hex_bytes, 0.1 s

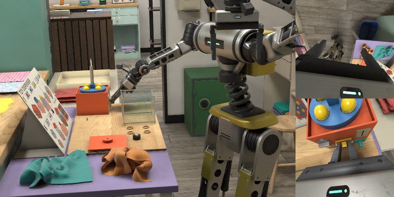R -189 630 2255, -71 71 -3, -3 1 100, 22. L 234 253 1307, 0 100 0, -100 0 7, 110. Base. Camera 697, -1 27 96, 100 4 0

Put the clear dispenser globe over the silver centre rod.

8597EF7567EB7E77EBCCF800800800800800800000800800800
